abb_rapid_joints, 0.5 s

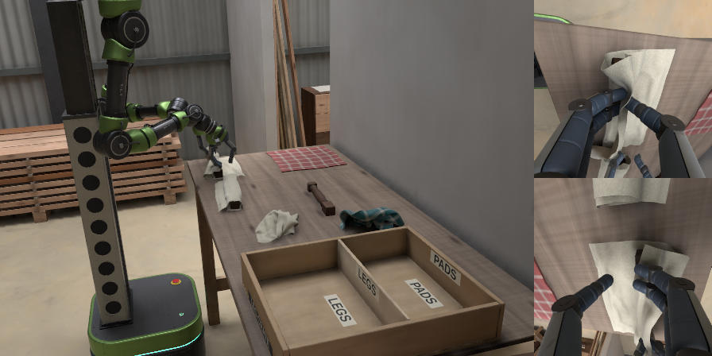R joints -32 -22 123 -30 -57 -138, 397 -90 59, 21 5 -98, -98 5 -21, 27, tips 0 -22 146, 12 24 148, -12 21 147. L joints -36 -28 125 -32 -50 -133, 371 77 54, 26 -11 -96, 97 -1 26, 0, tips 0 9 143, 12 -4 145, -12 -3 146. Torso joints 704. Base. Camera 104 -1969 685, 23 91 -35, 97 -26 -4
T_ROB_R: MoveAbsJ [-31.9,-22.3,123.1,-29.8,-57.0,-137.9], vmax, fine, tool0;
T_ROB_R: g_MoveTo 27.3;
T_ROB_R: Set_thumb [0.0,-22.2,145.7];
T_ROB_R: Set_index [11.5,23.8,147.6];
T_ROB_R: Set_middle [-11.5,20.6,146.9];
T_ROB_L: MoveAbsJ [-35.9,-27.7,124.5,-32.0,-50.1,-133.0], vmax, fine, tool0;
T_ROB_L: g_MoveTo 0.0;
T_ROB_L: Set_thumb [0.0,8.8,143.2];
T_ROB_L: Set_index [11.5,-3.6,145.0];
T_ROB_L: Set_middle [-11.5,-3.2,145.5];
Set_torso [704.3];
Set_base [0.0,0.0,0.0];

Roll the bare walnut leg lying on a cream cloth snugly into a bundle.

T_ROB_R: MoveAbsJ [-34.1,-24.6,125.6,-31.4,-58.2,-135.8], vmax, fine, tool0;
T_ROB_R: g_MoveTo 26.3;
T_ROB_R: Set_thumb [0.0,-22.0,146.0];
T_ROB_R: Set_index [11.5,21.3,146.6];
T_ROB_R: Set_middle [-11.5,20.7,146.8];
T_ROB_L: Set_thumb [0.0,5.6,141.8];
T_ROB_L: Set_index [11.5,-1.1,143.8];
T_ROB_L: Set_middle [-11.5,-0.1,144.4];
Set_base [0.2,0.0,0.0];
